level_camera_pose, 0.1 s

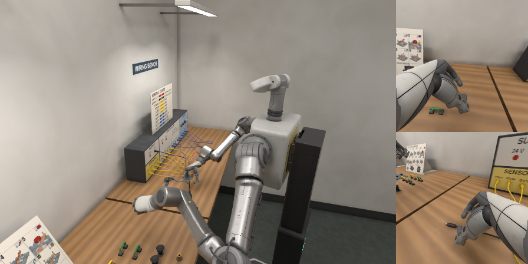R -23 883 1330, 3 80 -60, -100 0 -5, 12, tips 16 31 122, 18 71 124, 7 47 80, -11 43 71. L -222 749 929, -5 80 60, 100 0 8, 12, tips 17 -31 122, 18 -71 123, 7 -46 80, -11 -43 71. Base. Camera 932, 1 37 93, 100 -2 0
R494721583503580440400500495012t500500500i500500500m500500500r500500500 L445687482495580560600500508012t500500500i500500500m500500500r500500500 B500500500

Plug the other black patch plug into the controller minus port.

R494724583504580440400500494012t500501500m499500500r500501499 L445687482495580560600500508011i500501500r500500499
